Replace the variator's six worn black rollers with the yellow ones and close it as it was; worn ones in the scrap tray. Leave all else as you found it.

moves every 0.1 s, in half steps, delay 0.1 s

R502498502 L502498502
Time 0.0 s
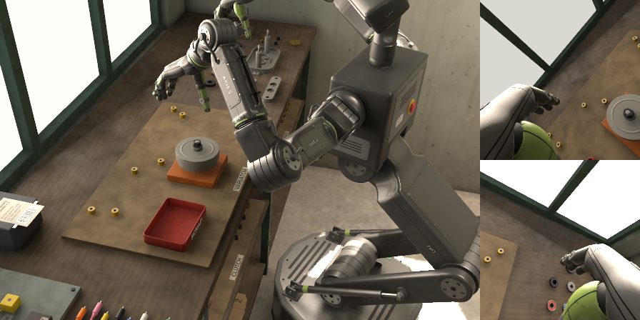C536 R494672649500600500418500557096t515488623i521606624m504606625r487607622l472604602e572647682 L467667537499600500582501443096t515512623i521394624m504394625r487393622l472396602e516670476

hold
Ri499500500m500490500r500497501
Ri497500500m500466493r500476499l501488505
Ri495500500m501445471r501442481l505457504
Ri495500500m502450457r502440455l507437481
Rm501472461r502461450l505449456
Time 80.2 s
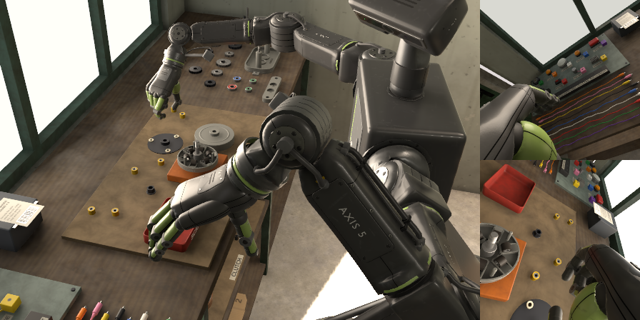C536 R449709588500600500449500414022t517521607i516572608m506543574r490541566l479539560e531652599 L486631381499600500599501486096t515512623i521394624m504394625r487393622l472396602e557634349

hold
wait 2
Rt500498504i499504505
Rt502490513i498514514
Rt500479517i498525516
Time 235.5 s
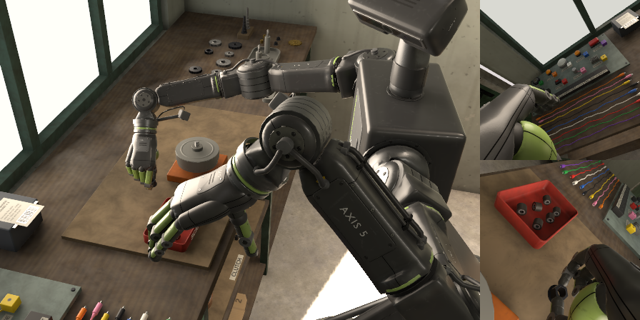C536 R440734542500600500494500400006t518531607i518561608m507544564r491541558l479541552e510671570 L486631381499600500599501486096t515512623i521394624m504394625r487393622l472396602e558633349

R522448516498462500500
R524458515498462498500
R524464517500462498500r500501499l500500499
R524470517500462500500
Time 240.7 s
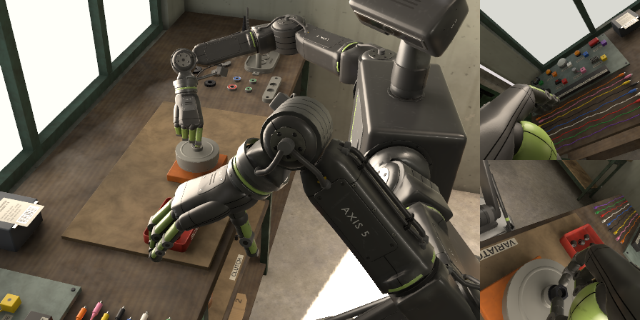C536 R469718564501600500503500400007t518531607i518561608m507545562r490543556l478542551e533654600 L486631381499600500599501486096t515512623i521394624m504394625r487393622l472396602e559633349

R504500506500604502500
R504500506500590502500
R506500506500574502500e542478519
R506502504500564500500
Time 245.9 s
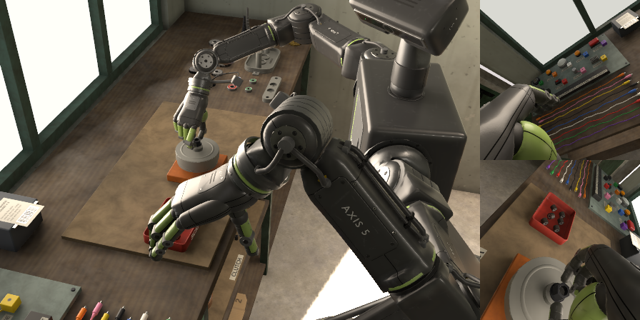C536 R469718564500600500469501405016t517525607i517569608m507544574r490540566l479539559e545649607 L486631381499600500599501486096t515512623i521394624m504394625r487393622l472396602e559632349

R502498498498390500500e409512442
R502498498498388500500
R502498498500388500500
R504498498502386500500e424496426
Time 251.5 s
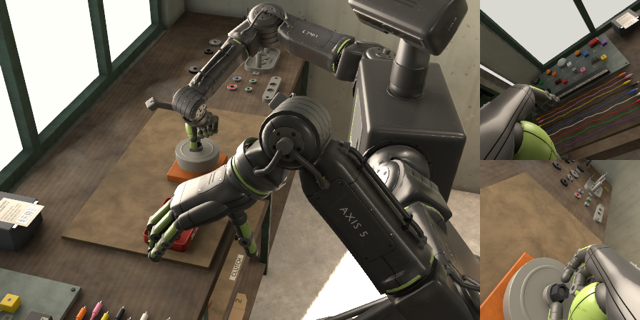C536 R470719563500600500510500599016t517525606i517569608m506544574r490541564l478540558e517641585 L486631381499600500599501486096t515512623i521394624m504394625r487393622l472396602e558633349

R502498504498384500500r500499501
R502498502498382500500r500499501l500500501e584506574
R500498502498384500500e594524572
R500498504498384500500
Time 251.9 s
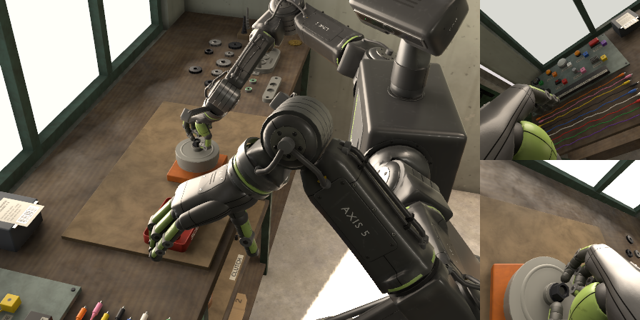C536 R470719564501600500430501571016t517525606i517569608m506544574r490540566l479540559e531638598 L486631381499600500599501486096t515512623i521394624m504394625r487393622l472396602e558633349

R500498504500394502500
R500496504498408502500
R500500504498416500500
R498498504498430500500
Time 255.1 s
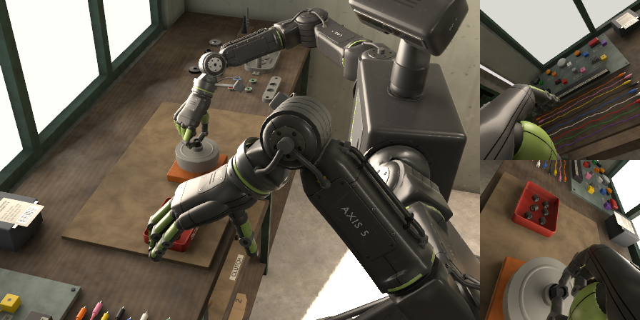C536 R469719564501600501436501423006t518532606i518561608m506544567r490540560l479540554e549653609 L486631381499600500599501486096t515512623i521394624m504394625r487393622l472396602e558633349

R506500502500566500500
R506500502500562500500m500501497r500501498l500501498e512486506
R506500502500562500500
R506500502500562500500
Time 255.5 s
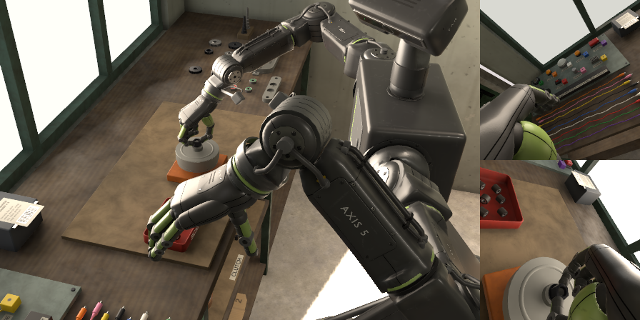C536 R469719565500600500407500462006t518532606i518561609m506544564r490541557l478542552e555650611 L486631381499600500599501486096t515512623i521394624m504394625r487393622l472396602e558633349

R506500500502562500500r499501499l500500499e490500496
R506500500502572500500
R506500500500586502500
R506500500500598502500e439508475
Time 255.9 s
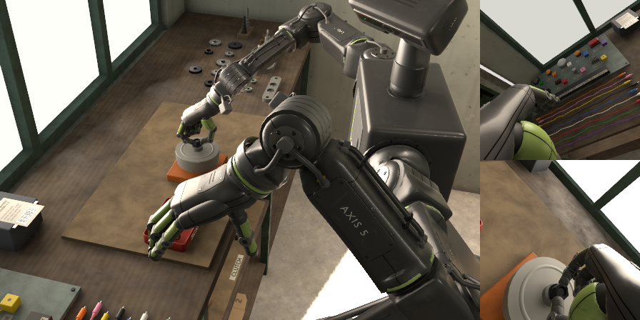C536 R470719565501600500401501513006t518532606i518561609m506545563r490542556l478542551e552650610 L486631381499600500599501486096t515512623i521394624m504394625r487393622l472396602e558633349

R506500498502606500500
R504500498502610500500
R504500498502612500500e411512444
R504500498502612500500
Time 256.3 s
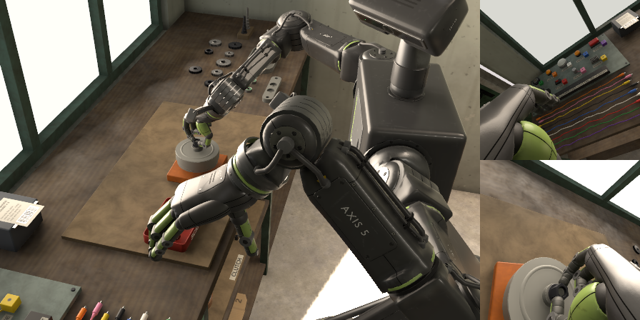C536 R470719564500600499439500579006t518532606i518561609m506545563r490542556l478542551e537652603 L486631381499600500599501486096t515512623i521394624m504394625r487393622l472396602e559633349

R502500498502612500500e427516438
R502500498500612500500e433492437
R502500498500608500500e439464439
R502500498502598500500t500505498i502492497e451462447
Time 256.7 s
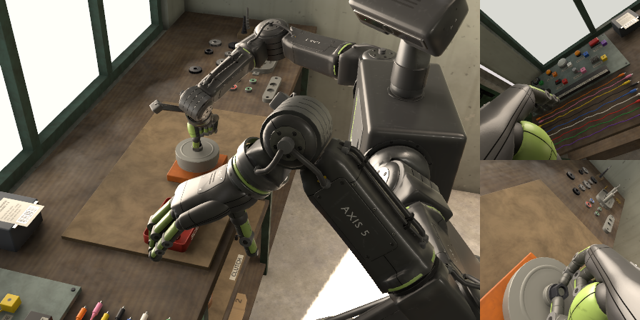C536 R470719564500600500518500598006t518532606i518561609m506545563r490542556l478542551e521653590 L486631381499600500599501486096t515512623i521394624m504394625r487393622l472396602e559632349

R500500498500572500500t500501500i500499500e469466459
R500500500500544500500t500498500i500502500e481478474
R502498500500520500500t500495502i499504500
Rt500492500i499508499m500500502r500499501l500499501
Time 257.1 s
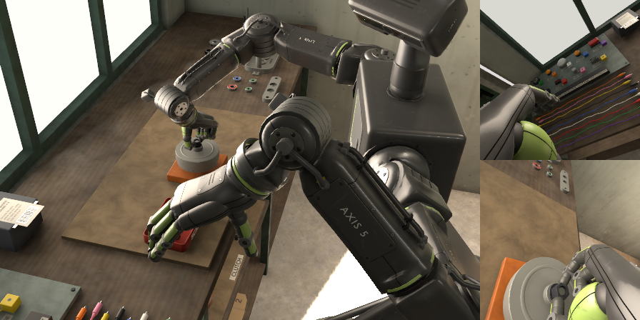C536 R470719563500600500561500579008t517531606i518563609m506545563r490542556l478542551e514646582 L486631381499600500599501486096t515512623i521394624m504394625r487393622l472396602e559633349

Rt500495500m500499506r500497503l500500503
Ri500503499r500499506l500499504
R502498502500492500500m500500506r500499505l501497504
R502498502500474500500m500500506l501498505
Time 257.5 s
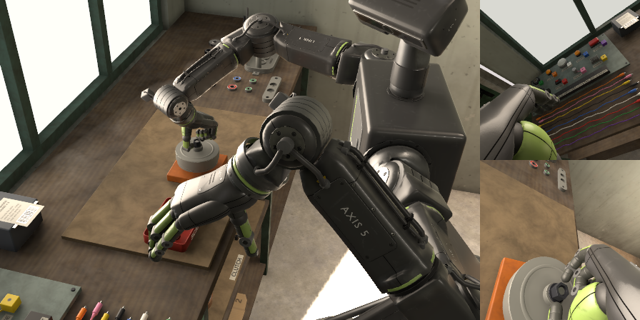C536 R470719563500600500560500580017t518525607i517569608m506544569r490540561l478540555e514646581 L486631381499600500599501486096t515512623i521394624m504394625r487393622l472396602e559633349

R502498504498450500500r500500502l501500503e512484516
R502498506498418500500r500500502l500501503
R502498504500394500500m500500501r500500502l500500502e537470541
R504500504500386500500m500500501r500500502
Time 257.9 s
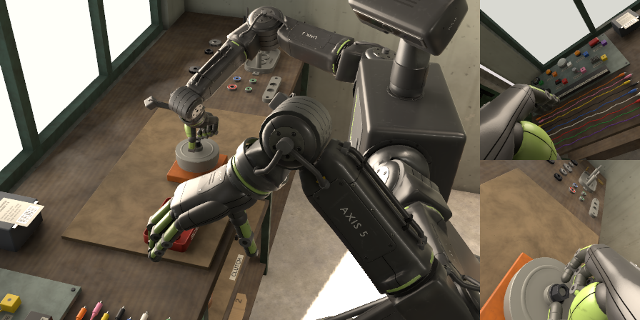C536 R470719564500600500517500599017t518525607i517569608m506544573r490540564l478540558e517643585 L486631381499600500599501486096t515512623i521394624m504394625r487393622l472396602e558633349

R502498504498386500500r500500502e557476553
R502498502498384500500
R502498502498384500500l501500500e587510568
R502498504500384500500
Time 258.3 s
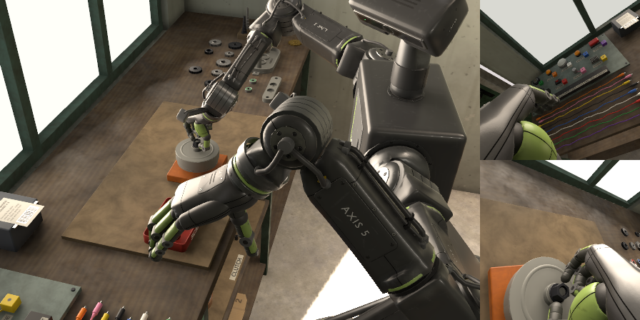C536 R470719564501600500435501576017t518525607i517569608m506544574r490540566l478539560e529638597 L486631381499600500599501486096t515512623i521394624m504394625r487393622l472396602e559632349

R500498506500390500500
R500498504498404500500
R498498502498414500500e546492519
R498500502498426500500
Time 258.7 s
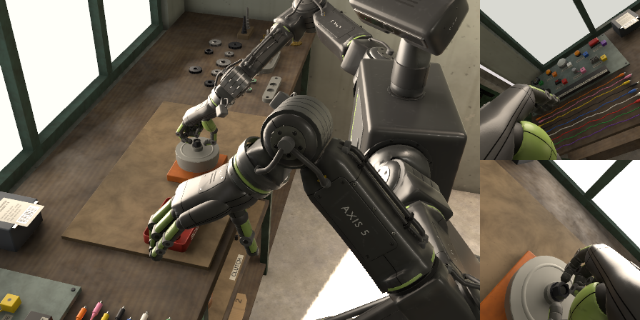C536 R470719564501600500400501508017t518525607i517569608m506544574r490540566l479539560e547641608 L486631381499600500599501486096t515512623i521394624m504394625r487393622l472396602e558633349

R498498502498440502500
R498498502498448502500
R500498504500452500500
R498498502500452500500e500514502
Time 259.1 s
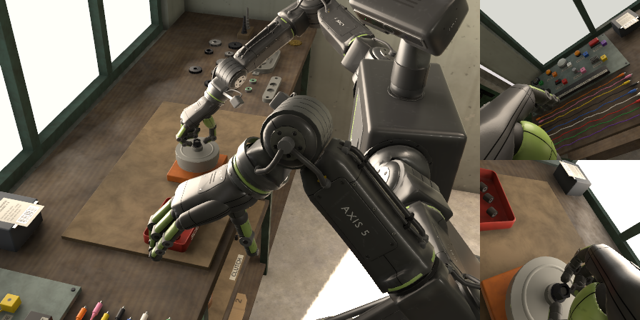C536 R470719564500600500407500464017t518525607i517569608m506544574r490540566l479539560e551638609 L486631381499600500599501486096t515512623i521394624m504394625r487393622l472396602e558633349

R500498500500448500500e502542506
R502500502500444500500e498550504
R500498502500440500500e490548500
R500498500498438500500e482548494 Le502500500
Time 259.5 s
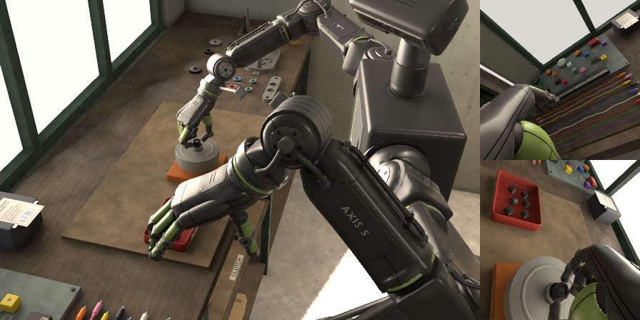C536 R469719565500600501428501431017t518525607i517569608m506544574r490540566l479539560e551644610 L486631381499600500599501486096t515512623i521394624m504394625r487393622l472396602e558633349

R500498498500422500500e462548483
R500500498500398500500
R500500496498386500500
R500498496498386500500t500503500i500498500
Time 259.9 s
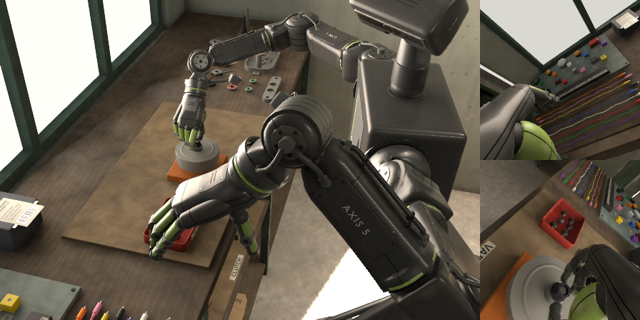C536 R469719564500600500484500401017t518525607i517569608m506544574r490540566l479539560e543654606 L486631381499600500599501486096t515512623i521394624m504394625r487393622l472396602e559632349

R502496498500406500500t500505500i500495500
R502496500502432500500e445498457
R502496502502462500500i501495500
R502496502500486500500t500502500i501495500
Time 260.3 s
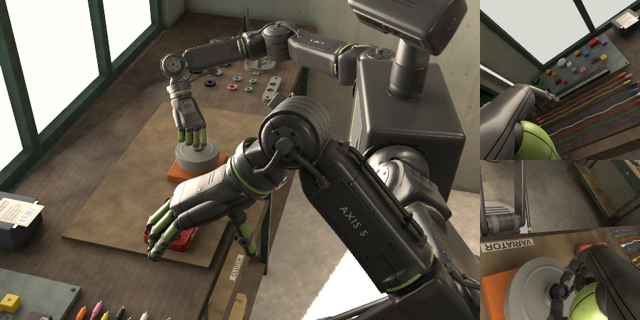C536 R469719563500600500546500411010t518529607i518564608m506544574r490540566l479539560e526657594 L486631381499600500599501486096t515512623i521394624m504394625r487393622l472396602e558633349

Ri501495500
R502500502t500502500i500497500
R502500502502504500500t500499499i500498499
R502500502502512500500t500503498i500495497m500500498r500501499l500500499
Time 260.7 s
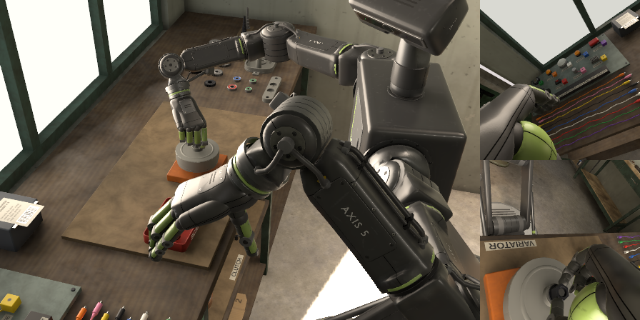C536 R469719563500600499546499411007t517530607i518562608m506544574r490540566l479539560e526657594 L486631381499600500599501486096t515512623i521394624m504394625r487393622l472396602e558633349

R502500504500538500500t501507496i502492495m500500497r500500497l500500497
R500500504500568502500t501509496i502491495m500500497
R502498506500592502500t501509496i502489495m500500497r500500497e575488554
R504498506500606502500m500500497r500500497l501501498
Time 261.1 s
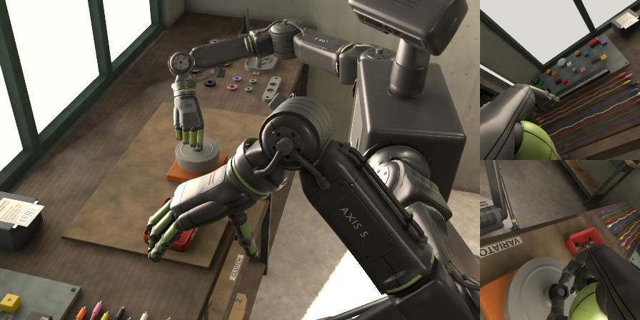C536 R469719563500600500512500401006t518531606i519561607m506544571r490540563l479539557e532657599 L486631381499600500599501486096t515512623i521394624m504394625r487393622l472396602e558633349

R504500506500604500500m500500497l501501498
R504500506500594500500m500500497r500500497l501501498e565474533
R504500506500586502500m500500497r500501497l500500498
R504500504500574502500
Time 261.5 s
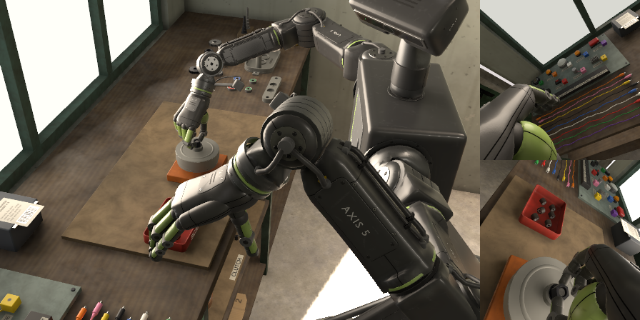C536 R469719564500600501443501418006t518532606i518562608m506544567r490540560l479540555e548652608 L486631381499600500599501486096t515512623i521394624m504394625r487393622l472396602e559632349

R506500504500566500500m500500497r500501497l500500498
R506500504500562500500
R506500502500562500500e508482502
R506500502500562500500m500501498r500501499l500501499
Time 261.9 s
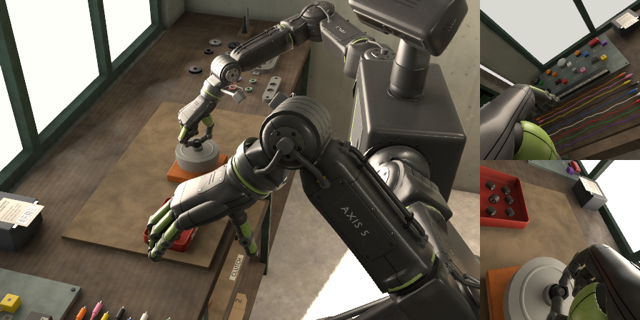C536 R469719564500600500411500455006t518532606i518562608m506544564r490541557l479541552e554649611 L486631381499600500599501486096t515512623i521394624m504394625r487393622l472396602e559632349

R506500502500562500500
R506500502500564500500
R506500500500574500500r499502499l500501499
R506500500500588502500e454506483
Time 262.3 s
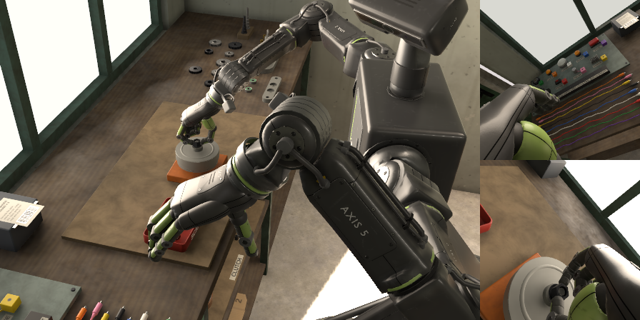C536 R470719565501600500400501501006t518532606i518562608m506545563r490542556l478542552e553648610 L486631381499600500599501486096t515512623i521394624m504394625r487393622l472396602e559632349

R506500500502598502500
R504500500502606500500
R504500498500610500500e411508450
R504500498500610500500
